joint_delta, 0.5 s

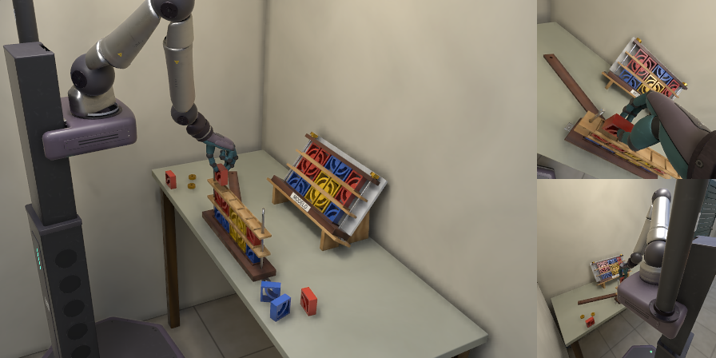R joints 59 51 27 135 -5 -34 -35, 391 -125 215, 3 0 -100, 99 -12 3, 18, tips 16 31 124, 24 64 125, 7 64 125, -10 43 56, -22 42 51. Torso joints 888. Base. Camera -373 -1467 960, 51 73 -45, 83 -56 4

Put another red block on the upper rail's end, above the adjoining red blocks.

R487535484490496472491485t501509498i499495499m500496499r500500500l500500500
